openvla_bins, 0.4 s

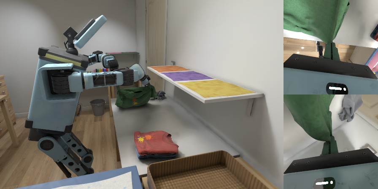R 75 -69 1386, 53 52 67, -23 -67 71, 2. L -193 -47 1333, 21 97 10, 23 5 -97, 2. Base. Camera 598, -1 -95 -33

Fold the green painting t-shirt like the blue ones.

138 150 108 127 127 130 0 137 150 108 147 126 133 9 128 128 128
